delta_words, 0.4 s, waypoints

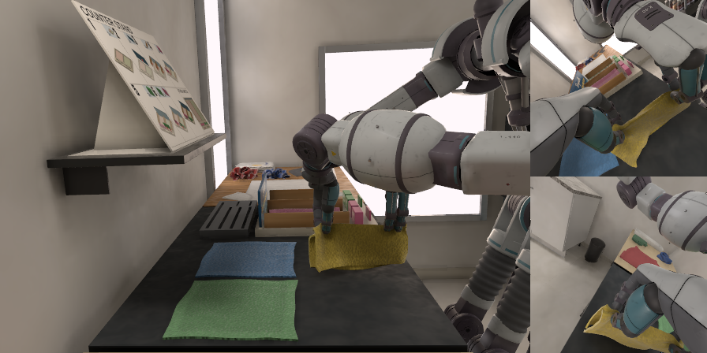R 298 307 973, -1 100 -1, -7 -1 -100, 2, tips 22 40 152, 30 65 153, 6 60 154. L 134 306 975, -1 100 1, -8 0 -100, 1, tips 23 -54 151, 30 -78 153, 5 -71 155. Base. Camera 434, -1 18 98, 100 4 0

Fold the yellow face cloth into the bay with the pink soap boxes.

R left 5 up 38 away 13 tipaway 0 close 2t501513497i500494498m501495497 L left 8 up 38 away 14 tipaway 0 close 1t501490496i500504499m501507497
